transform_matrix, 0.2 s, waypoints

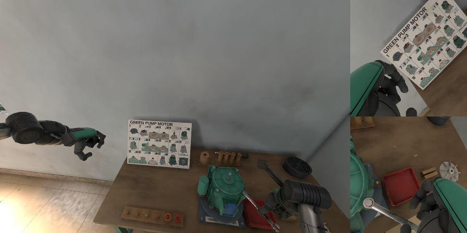R 326 -281 216, -11 35 -93, 57 -74 -35, 14, tips 17 26 107, 17 68 108, 7 43 74, -10 40 66, -21 39 59. L 387 349 371, 0 0 -100, -98 21 0, 15, tips 17 -26 106, 18 -68 108, 6 -44 74, -10 -40 66, -21 -39 59. Base. Camera 89 10 754, 83 9 -55, 11 -99 0
right matrix: 0.816 0.567 -0.111 0.326 0.566 -0.744 0.355 -0.281 0.119 -0.352 -0.928 0.216; gripper: 0.014; thumb: 0.017 0.026 0.107; index: 0.017 0.068 0.108; middle: 0.007 0.043 0.074; ring: -0.010 0.040 0.066; little: -0.021 0.039 0.059
left matrix: -0.214 -0.977 0.004 0.387 -0.977 0.214 -0.004 0.349 0.003 -0.005 -1.000 0.371; gripper: 0.015; thumb: 0.017 -0.026 0.106; index: 0.018 -0.068 0.108; middle: 0.006 -0.044 0.074; ring: -0.010 -0.040 0.066; little: -0.021 -0.039 0.059
base: 0.000 0.000 0.000

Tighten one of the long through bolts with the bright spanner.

right matrix: 0.816 0.568 -0.111 0.327 0.566 -0.743 0.356 -0.281 0.120 -0.353 -0.928 0.215; index: 0.017 0.067 0.108; little: -0.021 0.039 0.060
left matrix: -0.214 -0.977 0.004 0.388 -0.977 0.214 -0.003 0.350 0.003 -0.004 -1.000 0.371; thumb: 0.017 -0.026 0.107; little: -0.021 -0.040 0.059
